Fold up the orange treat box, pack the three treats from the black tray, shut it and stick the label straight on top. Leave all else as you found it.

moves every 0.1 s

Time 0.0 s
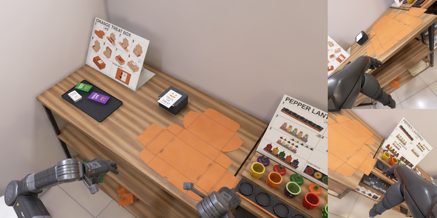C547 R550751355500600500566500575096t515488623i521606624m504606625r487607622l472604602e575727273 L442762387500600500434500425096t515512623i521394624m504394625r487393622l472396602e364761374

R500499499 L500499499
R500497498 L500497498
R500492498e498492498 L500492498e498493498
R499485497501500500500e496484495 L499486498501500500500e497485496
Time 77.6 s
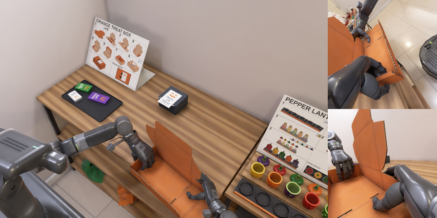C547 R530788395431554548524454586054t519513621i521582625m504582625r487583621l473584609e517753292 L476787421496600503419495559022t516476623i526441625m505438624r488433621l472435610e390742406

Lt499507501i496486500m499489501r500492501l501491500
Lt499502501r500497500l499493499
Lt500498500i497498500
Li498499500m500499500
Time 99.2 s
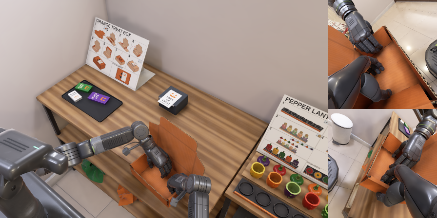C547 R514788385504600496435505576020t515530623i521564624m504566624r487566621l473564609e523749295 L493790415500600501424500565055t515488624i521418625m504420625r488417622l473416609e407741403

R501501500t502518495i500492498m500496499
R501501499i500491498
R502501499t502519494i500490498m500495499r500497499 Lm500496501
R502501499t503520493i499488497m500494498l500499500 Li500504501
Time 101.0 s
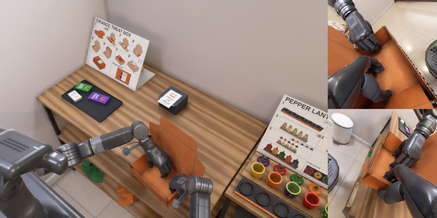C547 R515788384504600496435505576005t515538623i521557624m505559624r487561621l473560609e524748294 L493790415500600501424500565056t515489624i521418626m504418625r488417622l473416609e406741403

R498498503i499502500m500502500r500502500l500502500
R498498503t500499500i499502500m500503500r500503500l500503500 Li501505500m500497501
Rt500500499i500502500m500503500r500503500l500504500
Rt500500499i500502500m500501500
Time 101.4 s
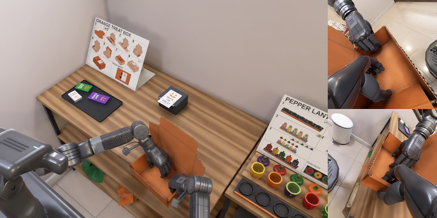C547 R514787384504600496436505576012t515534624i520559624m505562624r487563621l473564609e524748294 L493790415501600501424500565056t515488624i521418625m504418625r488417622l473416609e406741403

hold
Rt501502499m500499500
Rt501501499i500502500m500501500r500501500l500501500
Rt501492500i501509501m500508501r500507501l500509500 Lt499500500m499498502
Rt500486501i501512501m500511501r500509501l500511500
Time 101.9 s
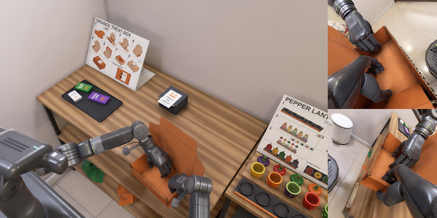C547 R514787384504600497436505576017t515532623i520563624m505564624r487566621l473568609e524748294 L493790415501600501424500565056t515488624i521418625m504418625r488417622l473416609e406741403

Rt500486501i501510501
Rt500493501m499505500r500504500
Li500505500
R500499501i500501500m500501500
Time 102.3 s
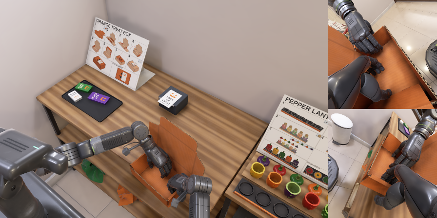C547 R514787384504600497436505576039t515519624i521573625m504573625r487574622l473576609e524748295 L493790415501600501424500565055t515488624i521418625m504418625r488417622l473416609e406741403

R502489499t500501500 Lm499497501
R504476497 Lt500501500
R505468499
R505467501
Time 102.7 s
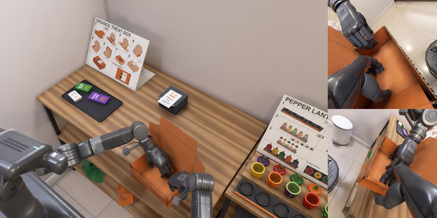C547 R515779383504600497436505576039t515520624i521574625m504573625r487574622l473576609e526746295 L493790415501600501424500565055t515488624i521418625m504418625r488417622l473416609e406741403

R510474497
R515485490
R513498491
R506510496 Li501505501
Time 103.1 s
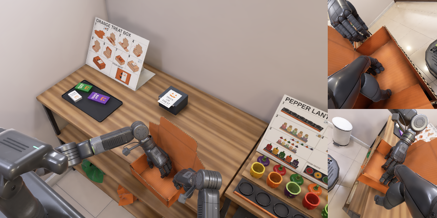C547 R520772380504600497436505576039t515520624i521574625m504573625r487574622l473576609e530743293 L493790415500600501424500565055t515488624i521418625m504418625r488417622l473416609e406741403

R501516500
R500520500 Lt501502500
R501521499i500503501
Rm500502501
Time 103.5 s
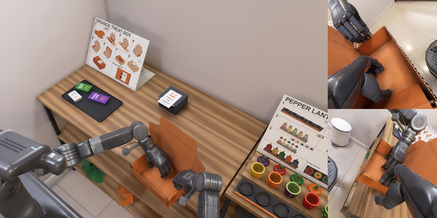C547 R520773381502600500435502576036t515520624i521570623m504571624r487574622l473576609e529744292 L493790415501600501424500565056t515488624i520417626m504417625r488417622l473416609e406741403

Ri500506503m499503502 Lm500499501
Ri500507503m499504502
Ri500508503 Li501506500
Ri500509503m499505502
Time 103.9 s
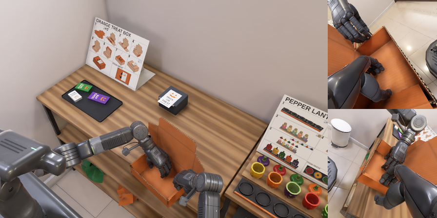C547 R520773381501600500435501576036t515520624i521570624m504572624r487574622l473576609e529744292 L493790415501600501424500565056t515488624i521418626m504417626r488417622l473416609e407741403

R502520498t500498501i500512503m500507503r500502500l500502500 Lt500502500
Rt500493500i500519502m500514502r500508500l500507500 L494509502
Rt500492500i500522501m500516501r500508500l500508500 L494501502i502506500m501499501
Ri500523501m500517501 L495493502
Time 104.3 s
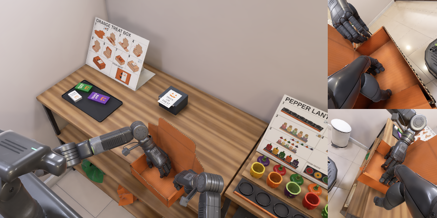C547 R520773381501600500435501576046t515514624i522573625m504579625r487580622l473582609e529744292 L492789415499600502424498565055t515488624i521422626m503416626r488417622l473416609e406741403

R500520499i499523500 L497485502i500501500
R500513499i499525500m500497500 L498471504i499496500m500501500
R499504499i499527500m500493499 L497459506t500507500i499495500m500501499
R499496499i499521499 L492455510498498498500
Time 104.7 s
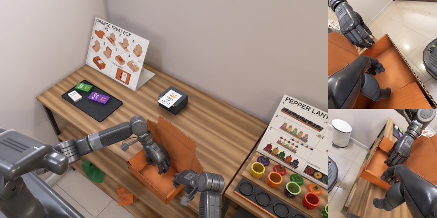C547 R521773381501600499435502576063t515512624i521591625m504589626r487582622l473585609e530744292 L491779415497600503425496565051t515484624i521420626m504417626r488417622l473416609e405739406

R499488500i500504500m500491499 L486457514495495494500t500508500m500501499
R491487511499500498500i500487501m500492499 L477466519493493491500t500507500
R480494525i501484501m500495500 L470475523492493490500t500502500
R473500534i500488500m500500501 L477487517494495493500t500498500
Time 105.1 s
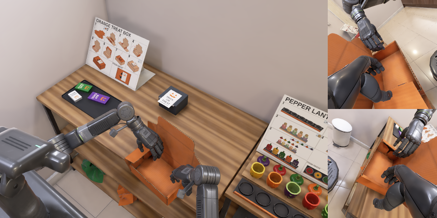C547 R517770386503600496435505576057t515511624i521587626m504580625r487582622l473585609e529743298 L483765423509599494419511558059t515492624i521419626m504418625r488417622l473416609e395738410

R474502536500499500500i500495500 L490495508t500497500
R479511529m500502500 Lt500497500
R485522521501500500500
R491532511
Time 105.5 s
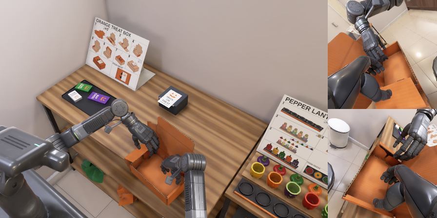C547 R508775399503600496435505576055t515511624i521582626m504582625r487582622l473585609e523743310 L481764425512599492419514557056t515489624i521419626m504418625r488417622l473416609e392738410

R496539504
R500534500501499500500
R500525499
R500518499501500500500
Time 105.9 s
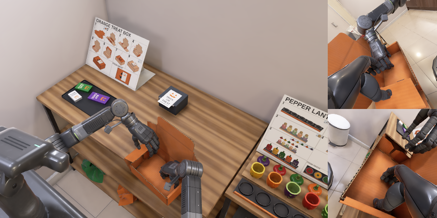C547 R507789400503600497434505575056t515511624i521582626m504582625r487582622l473585609e519746309 L481764425511599492419514557055t515489624i521419626m504418625r488417622l473416609e392738410

R500518499
R501517497
hold
Ri500504501m500502501
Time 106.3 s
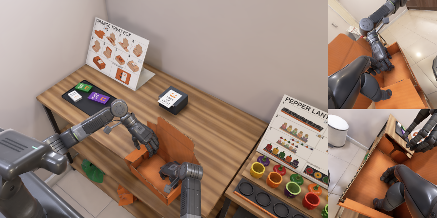C547 R507790401501600500434501575053t515512624i521579625m504580625r487582622l473585609e519747309 L480763424512599492419514557055t515489624i521419626m504418625r488417622l473416609e392738410

Ri500505501
Ri499506501m500503501 Lt500501500i500498500m500498500r500498500l500498500
L495504507497498495500
Ri499507501m500504501 L488510513494494489500i500498500
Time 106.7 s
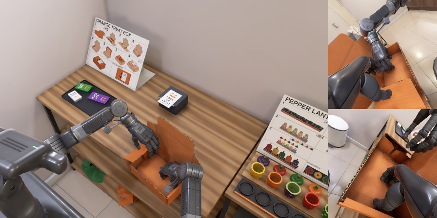C547 R507790401501600500434500575053t515512624i521579625m504581625r487582622l473585609e519747309 L480764425514599491419517556057t515489624i521417626m504417625r488416622l473414609e391738409

Rt499500500i499507501 L483514518493492485500
Ri499508501 L483514518493492484500
Rm500504502 L483514518492492484500t500501500
Ri499509502 L484514517492492485500
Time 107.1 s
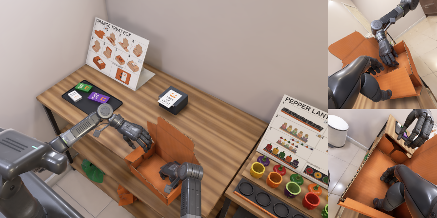C547 R507790401501600500434500575053t515512624i521579625m504581625r487582622l473585609e519747309 L473769432538591484419541543058t515490624i521416626m504416625r488416622l473414609e381745403

L485514517492492485500
Ri499510501m500505501 L485514517492492484500
Rm500504501 L484515517492492484500
Ri499511500m500504501 L485515516493493485500
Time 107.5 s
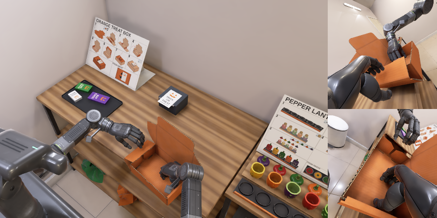C547 R507790401501600501434500575054t515512624i521580626m504582625r487582622l473585609e519747309 L467774438560577480428564527059t515490624i521416626m504416625r488416622l473414609e378750396

L496510505495495491500
L510504493
Ri498512500 L518501485
L518501484500500500500
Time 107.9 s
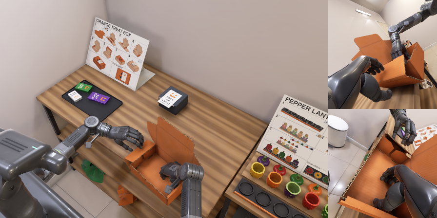C547 R507790401501600501434500575054t515512624i521580626m504582625r487582622l473585609e519747309 L469777437567571479432570521059t515490624i521416626m504416625r488416622l473414609e380753392

L518501484
Ri499512500 L518501484
L518500485
Ri499513499 L518500485
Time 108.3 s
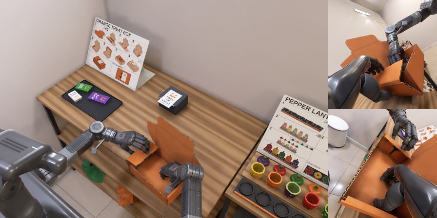C547 R507790401501600501434500575054t515512624i521580626m504582625r487582622l473585609e519747308 L476777429568571479432571521060t515491624i521416626m504416625r488416622l473414609e382755388

L512501490t500499500
L505501496
Ri499511500 Lt501498500
Rt500501500
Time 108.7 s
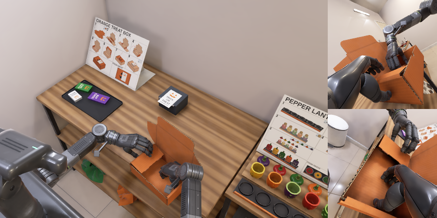C547 R507790401501600501434500575057t515511624i520585625m504582625r487582622l473585609e519747309 L478777426567571479432570521060t514491624i521416626m504416625r488416622l473414609e382756387

Ri500508500 L502501501i500501500m500502500r500502500l500502500
Ri500507500 L502503501501503504500t502499500i500507500m500507500r500507500l500508500
L502505502503505510500t501498500i500504500m500504500r500506500l500505500
Ri500506501 L502506503504506513500t502492500m499500500l500503500
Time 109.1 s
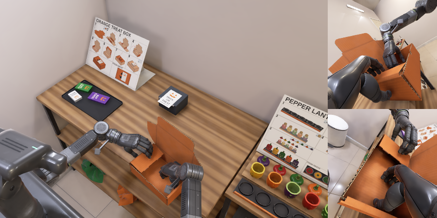C547 R507790401501600501434500575057t515511624i520585625m504582625r487582622l473585609e519747309 L478778427559578479427563527055t514491624i521421626m504421625r488421622l473420609e383755389

Rm499503502 L502506503505507513500m500497500
Rt500501501i500505501 L503505501505507512500t501490500i500502500m500501500r500503500l500503500
Ri500505500 L504503501505506512500t501492500i500503500m500503500r500501500
Ri501504500 L505502501506506513500t500493500i500504500m500504500l500504500
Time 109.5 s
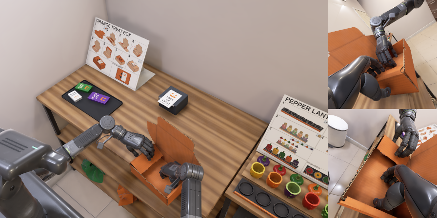C547 R507790401501600501434500575056t515512625i520584626m504582625r487582622l473585609e519747309 L479780427542589480420547539046t515483624i521423626m504421625r487422622l473422609e385750396

L505502500506507513500t500493499i500504499m500503499r500501500l500504500
Rt500502499i501502500m500501500 L505502500506507512500t500493499i500504499m500504499l500504500
Rt500506499i500498500m500499500 L505503500507506512500m500503500
Rt501510499i500496500m500498500 L505502500507506512500i500502500r500501500l500502500
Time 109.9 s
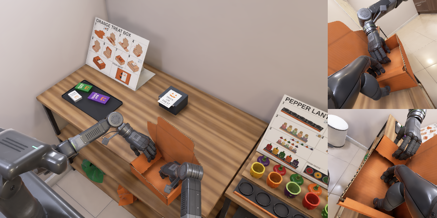C547 R507790401501600501434500575054t515513624i521583625m505581625r487582622l473585609e519747309 L479781427523596486418527550039t516479624i521427625m504425625r488423622l473427609e389746402

Rt500508499 L504502500507507512500t500494499i500502500m500502500r500501500l500502500
Rt500505500m499500500 L504503500508507511500t500493499i500503500m500503500r500502500
Rt500501500 L504503500508507511500t500492499m500503500l500502500
Rt500499500 L504503499508507511500t500492499i500503500m500503500
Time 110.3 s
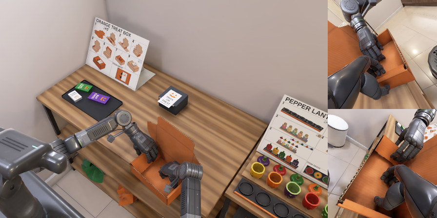C547 R506790401501600500434501575049t515517624i521582625m504579625r487582622l473585609e519747309 L479783427506600496421507561033t516476624i521430625m504427625r488425622l473429609e394741406

Rt500498500m500502500 L504503499508506511500t499490499i500504500m500504500r500502499l500502500
Ri500499501 L503502499506504507500t499489498i500505499l500502500
Rt500497501m500502501 Lt499493499i500503500l500503500
Lt498495499i500501500
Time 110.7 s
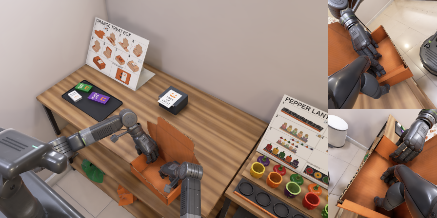C547 R506790402501600500434500575050t515516624i521581625m504580625r487582622l473585609e519747309 L479783427497600503424496565028t516475624i521433625m504430625r488427621l473432609e398739408

Lt498497499i500499500
Rt500497500
L502505500500500501500t500486497i500505499m500503499r500501500
L500510502501500501500t500481495i499507498m500504499
Rt500497500 L499512502501500501500t501480495i499508498m500505499l499501500
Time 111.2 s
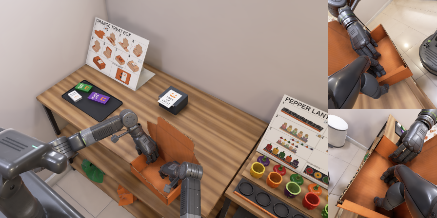C547 R506790402501600500434500575050t515516624i521581625m504580625r487582622l473585609e519747309 L479785428496600504424495564023t515472623i521435624m504433624r488427621l473432609e398739408

L499512501t501481494i500507498m500504499r500502500l499502500
L501508500t502483495i500506499m500504499l500503500
L501505500t502484495i500506499m500504499r500502500l500503500
Lt503484495i500506499r500502500
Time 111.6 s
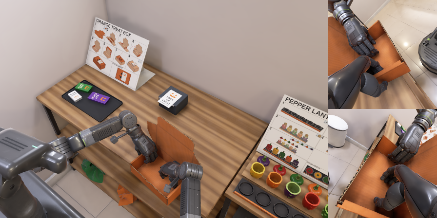C547 R506790402501600501434500575050t515515624i521581625m504580625r487582622l473585609e519747309 L478787429496600505424494564009t515464622i521442623m504438623r488429621l473435609e398739408

Lt502483495i500506499m500503500r500502500l500502500
Lt502483494i500506499m500503500r500502500l500502500
Lt503481493i499507498m500504500r500502500l500503500
Lt503479491i499509497m500504499r500502500l500503500
Lt503478491i499510497m500505499r500502500l500503500
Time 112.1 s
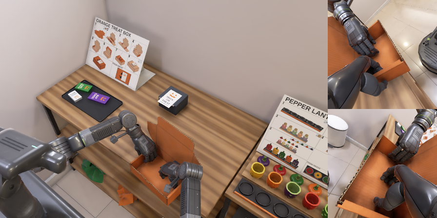C547 R506790402501600501434500575050t515515624i521581625m504580625r487582622l473585609e519747309 L478787429496600505424494564005t515463622i520444623m504442623r488433621l472439609e398739408

Lt503476489i500510496r500503500
Lt504475489i500511496m500505498l500502500
Lt504473488m500506498r500503500l500502500
Lt504472487i499512495r500503500
Lt504471486m501506497l500502499
Lt505470486i499513495r500503499l500503499
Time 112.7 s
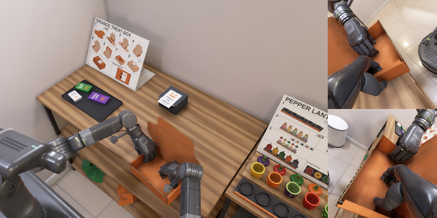C547 R506790402501600501434500575051t515515624i521581625m504580625r487582622l473585609e519747309 L478787429496600505424494564004t514463622i520445623m504443624r488438621l472441609e398739408

Lt505470485i500513494r500503499
Lm500506497l501502500
Lt504474488i500511495
L504502497t501489496i500505498m500502499r500499500l500501500
L504500496t500501500i499500500m501500500l499500500
Lt500501500i499499500m500499500r500498500l499499500
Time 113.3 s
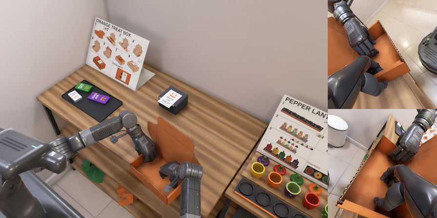C547 R506790402501600501434500575051t515515624i521581625m504580625r487582622l473585609e519747309 L478787429496600505424494564006t514465623i520445623m504443623r488439620l472441609e398739408

Lt500500499i499497500m500497500r500497500l500497500
Lt500499499i500497500m500497500r500496500l500496500
L502501499i500497500m500497500
Lt501497499m500498500r500500501
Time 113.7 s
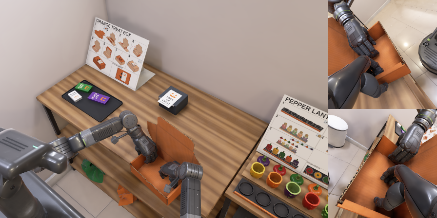C547 R506790402501600501434500575051t515515624i521581625m504580625r487582622l473585609e519747309 L478787428496600504424494565015t514470623i519441624m505439624r488435620l472438609e398739407

Lm500498500r500503500
Lt501496499r500503500
Lt501495499
Lt502497500i502497501m500498501r500501501l501500500
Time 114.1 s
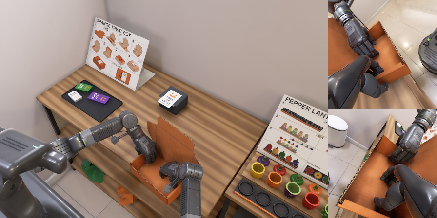C547 R506790402501600501434500575051t515515624i521581625m504580625r487582622l473585609e519747309 L478787428496600504424494564017t514470623i519439624m504437624r488438620l472437609e398739407

L501500501t503485496i501503499m500501500r500502501
L500500501t504473490i501511497m500505499r500502500
L500501501t505466484i500515494m500508497r500504499
Lt504470486r500504499
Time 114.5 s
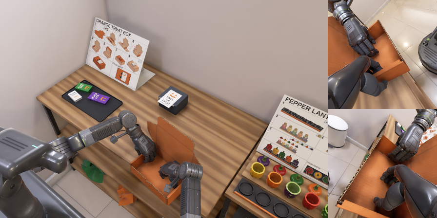C547 R506790402501600500434500575051t515515624i521581625m504580625r487582622l473585609e519747309 L477788429496600504424494564005t515462622i521444623m504441623r488440621l473437609e398739408

Lt504472486i499512495m500505498l500503500
Lt504472487m500505499r500503499
Lr501504499
Lt505472486
Lm500505498
hold
L504501498
L504503497500500501500
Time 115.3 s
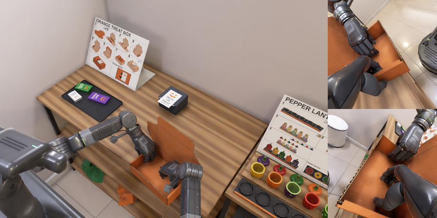C547 R506790402501600501434500575051t515515624i521581625m504580625r487582622l473585609e519747309 L478787429496600504424494564004t515462622i520444623m504442623r488441621l473440609e398739408

L504504497501500501500
L504506497501500501500
L503508497501500502500t505471486i500511496
L503509498r500503499
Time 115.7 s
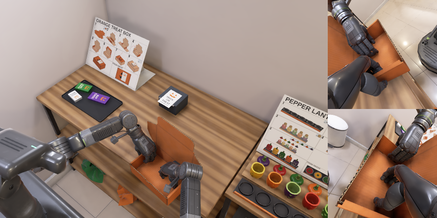C547 R506790402501600501434500575051t515515624i520581625m504580625r487582622l473585609e519747309 L478788429494600506424492564004t515462622i521445623m504442623r488441621l473440609e398739408

hold
Li499511495
L503509498
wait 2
Lt502484494i500506498m500502499r500501500
Lt501500500i501500500m500500501r500500501
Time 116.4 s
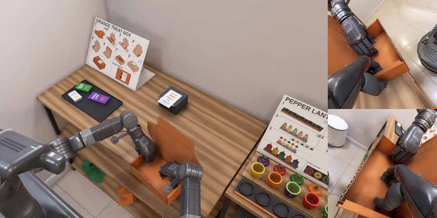C547 R506790401501600501434500575051t515515624i520581625m504580625r487582622l473585609e519747309 L478788429494600506424491564004t515463622i520445623m504443623r488441621l473440609e399739408

Lt500501500i500499500m500499500r500499500l500499500
Lt500500499i500498500m500498500r500498500l500498500
Lt500500499i499497500m500497500r500497500l500497500
Li500498500
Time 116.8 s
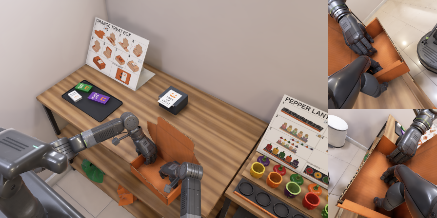C547 R506790401501600501434500575051t515515624i521582625m504580625r487582622l473585609e519747309 L478790428493600506424491564012t514468623i521442623m504441623r488439621l473438609e399740407

L501500499t501498499
L502500499t501497499
L502499500t501496499
Lt501501501i500493502m500496502r500498500l500497500
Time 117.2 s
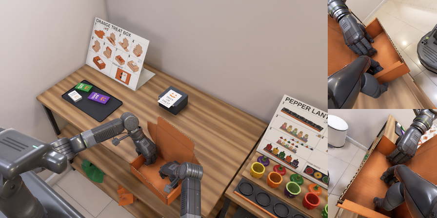C547 R506790402501600501434500575051t515515624i521581625m504580625r487582622l473585609e519747309 L478790428493600506424491564014t514469623i521441623m504439623r488438621l473437609e399740407

Lt501498501i500495502m500498502r500502500l500501500
L501500500t501493499i500499501m500500501
Lr500501500
Lt501494499r500502499l499502500
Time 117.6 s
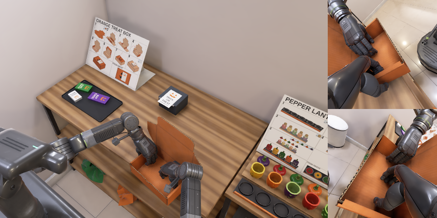C547 R506790402501600501434500575051t515515624i521581625m504580625r487582622l473585609e519747309 L478789428494600506424491564017t514469624i521438625m504438625r488438622l473438609e399740407

Lt501496499
R503508494 L501500500t501493499i500502500m500502500
R503494494 L501499500499500499500t502487496i500504499m500503499l500501500
R501478495497501498500t500498500i501499500 L500498501t502484495i500505498
